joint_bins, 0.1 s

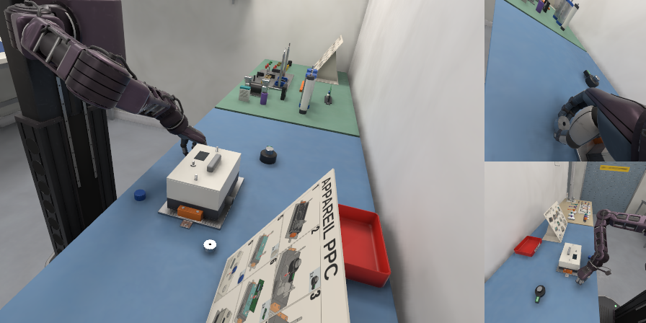R joints 86 22 -123 122 26 -50 80, 377 56 879, 0 0 -100, 64 77 0, 18, tips 12 23 104, 20 53 105, 5 55 105, -9 36 47, -18 35 43. Torso joints 706. Base. Camera 817 -650 1358, -31 81 -50, 90 42 11

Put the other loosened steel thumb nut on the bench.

128 128 128 128 128 128 128 10 128 128 128 128 128 128 128 128 128 128 128 128 128 128 128 128 128 128 128
